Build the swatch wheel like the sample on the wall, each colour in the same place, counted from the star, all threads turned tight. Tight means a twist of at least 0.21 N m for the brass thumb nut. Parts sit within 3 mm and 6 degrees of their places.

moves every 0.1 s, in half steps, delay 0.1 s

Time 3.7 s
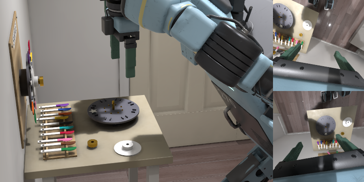C526 R485608593500600500531500405110e529565654 L494603501500600500531500405110e544575448

hold
B498502503
B492508511
B483516522
B475523532
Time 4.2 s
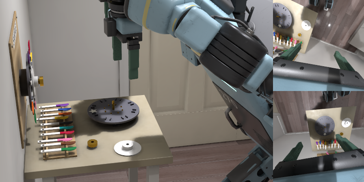C526 R487608587500600500534499406110e530565650 L499604496500600499534499406110e552575445

B470528540
B467530543
B468530542
B471527538
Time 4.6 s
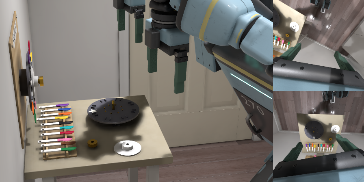C526 R501608565500600500545500411110e535565633 L524603476500600500546500411110e582575432

B476523532
B482516523
B491508512
hold
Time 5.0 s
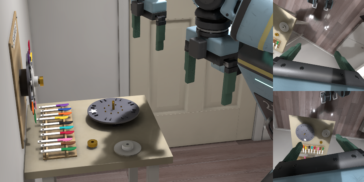C526 R511607553500600500552500414110e539565623 L541603466499600500552500415110e601575426

hold
hold
hold
hold
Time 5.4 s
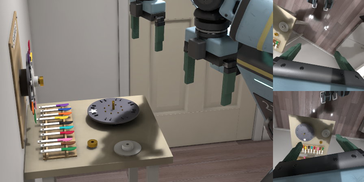C526 R510608554500600500552500414110e539565624 L539603467500600500552500415110e600575427

hold
hold
R486512501499502502460
R467524502496506507460
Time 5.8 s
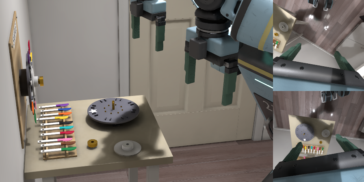C526 R510608554500600500552500414108e539565623 L539603467500600500552500415110e600575426

R443542503493510512460
R425556506492514516460
R411566507490516519462
R407568506491516521500
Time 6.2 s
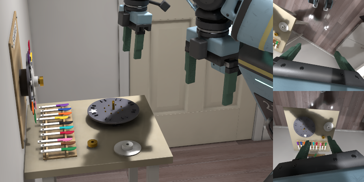C526 R497618555490599495544500410050e536569625 L539603467500600500552500415110e600575426

R405570506491518523500
R405570506491518523500
R403570507492518525500
R403568507493518524500
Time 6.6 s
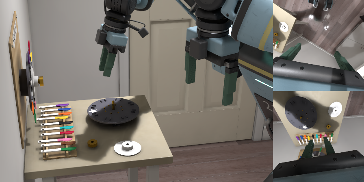C526 R473635556471595491531500405034e529576626 L539603467500600500552500415110e600575426

R409566507493516522500
R415562506493514522500
R433548506496512517500
R451532503497508513500
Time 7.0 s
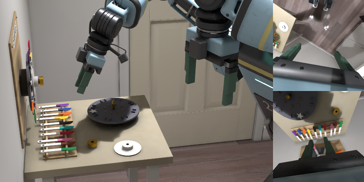C526 R457647557458590491521500402034e525580623 L539603467500600500552500415110e600575426

R474516502
R490508500499502502500
hold
hold
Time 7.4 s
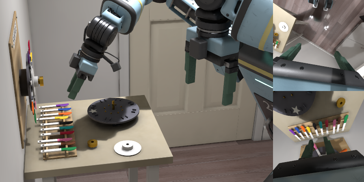C526 R452650558454588491518500402034e522581621 L539603467500600500552500415110e600575426

R500500500
hold
R498504500
R497520503502500500500
R496542507501502498500
R488568511501502496500
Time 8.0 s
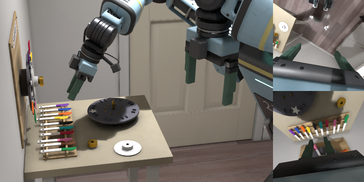C526 R452653558454589492518500402034e521582620 L540603467500600500552500415110e600575426

R480584511
R473572507501500498500
R469546499
R479522497
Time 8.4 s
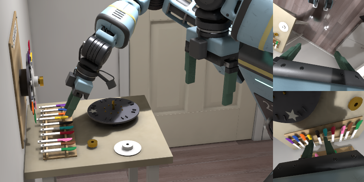C526 R447668560457590493517501401034e515588616 L539603467500600500552500415110e600575426

hold
R500502500
R500500500
hold
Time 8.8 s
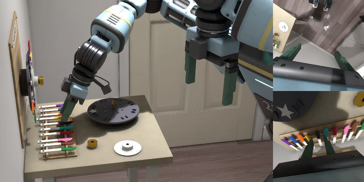C526 R445670560456590493517501401034e515588615 L540603467500600500552500415110e600575426

hold
R494506499498502500483
R489514498
R487518497500500498500
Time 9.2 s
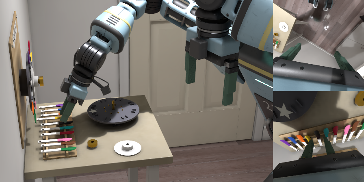C526 R444672559456590493516500401020e514589615 L540603467500600500552500415110e600575426

R489516497
R494514499
R498512500
R498506500
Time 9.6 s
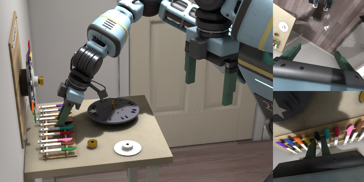C526 R442675559457590493517500401017e512591613 L539603467500600500552500415110e600575426

R498502499500500500491
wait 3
R500500500500500500497
R500498500500500500497
R502494501500500500497
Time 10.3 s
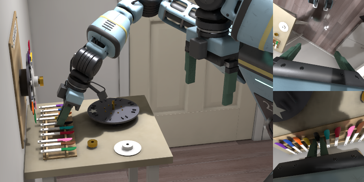C526 R442675559457590493517500401011e512591613 L539603467500600500552500415110e600575426

R513482503500500500497
R526472504500502500497
R547466505500512500497
R563464505499524496497
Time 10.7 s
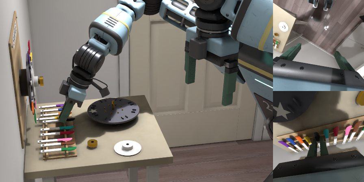C526 R445671559457590493516500401011e514589615 L539603467500600500552500415110e600575426

R564458501501542494497
R561454498500560490497
R554458495500572490497
R550468496500578490497e499474463
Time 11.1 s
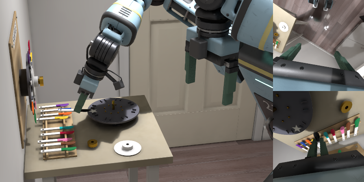C526 R459661560461592507480499402011e519579613 L540603467500600500552500415110e600575426

R545480497498582492497e491494469
R541492498497586495497e482512476
R536498497497588495497e479520480
R536500497497590497497e484512477
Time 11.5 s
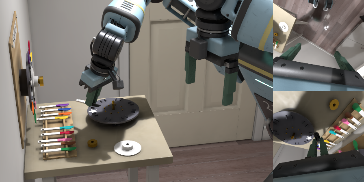C526 R468658559474594523433500426011e517579608 L540603467500600500552500415110e600575426

R534500498495590497497
R534502496496590499497
R534512494496584499497
R529524493496574499497
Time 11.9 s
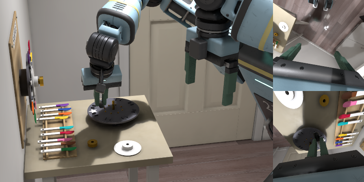C526 R477658558497595531400500492011e515580602 L540603467500600500552500415110e600575426

R517534496498546500497
R508540498500520500500
R504532499
R500516500498502500500
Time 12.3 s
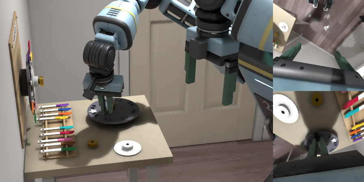C526 R480665558507595529402500521011e513582601 L539603467500600500552500415110e600575426

hold
hold
hold
R498506500
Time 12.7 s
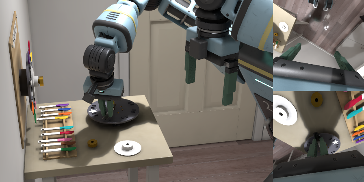C526 R480666558506596528402500522011e513582601 L540603467500600500552500415110e600575426

R497512503
R497512503500502500500
R498510500
R500510498
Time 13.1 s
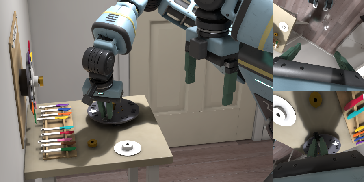C526 R479669558507596528403500523011e512583601 L539603467500600500552500415110e600575426

R500510498
R500508498
R500508498
R500510498
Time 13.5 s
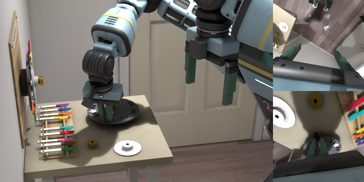C526 R479670558507596528403500523011e512584600 L540603467500600500552500415110e600575426

R500510498500500500500
R500506498
R500502498500500500523
hold
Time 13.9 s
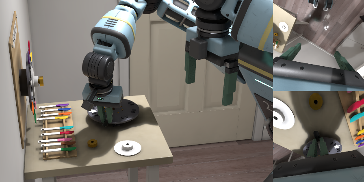C526 R479672557507596529403500522011e511584599 L539603467500600500552500415110e600575426

hold
hold
hold
hold
R500482500
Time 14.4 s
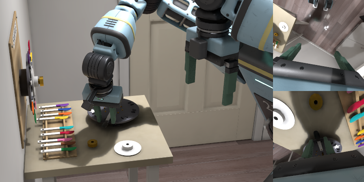C526 R479672557507596529403500522034e511584599 L539603467500600500552500415110e600575426

R498460499500498500500
R494444493500484500500
R489442488502466500500e509486502
R478464478504442501500e496508501
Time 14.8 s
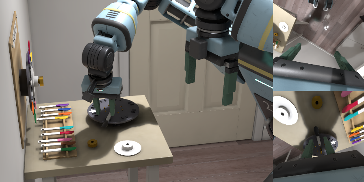C526 R478661556503595530401500510034e513581600 L540603467500600500552500415110e600575426

R470488470504422501500e485526499
R467500467504414501500e484528500
R467500465504412501500e489518498
R468500462503412503500
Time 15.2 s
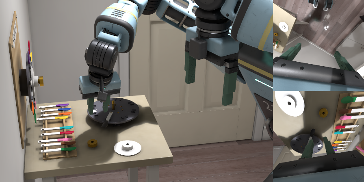C526 R471660549484594529413500452034e510585600 L539603467500600500552500415110e600575426

R468502460503410503500
R467504457503412505500
R468508452503416505500
R470516443501422506500
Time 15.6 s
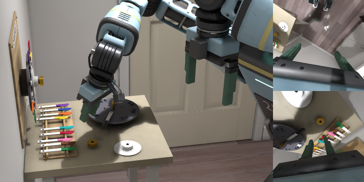C526 R465660541467593517453500412034e510586599 L540603467500600500552500415110e600575426

R468524436500426508500
R465528432500432510500
R464530437500442508500
R463528456499462506500
